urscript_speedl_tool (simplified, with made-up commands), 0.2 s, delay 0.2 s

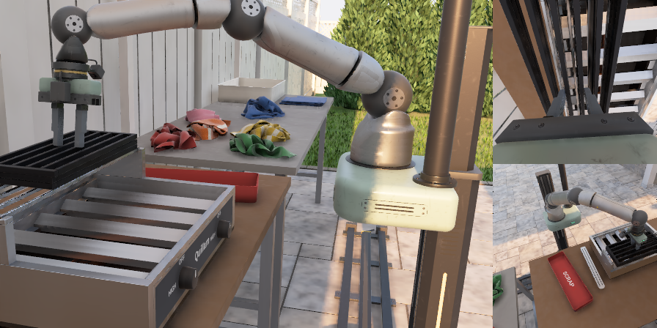R -346 228 1000, -3 99 -16, 97 -1 -23, 36. Camera 441, 1 26 97, 100 -3 0

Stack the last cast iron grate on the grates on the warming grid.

speedl(in_tool([0.002, -0.002, 0.011, 0.01, -0.01, -0.02]), a=5)
rq_move(195)
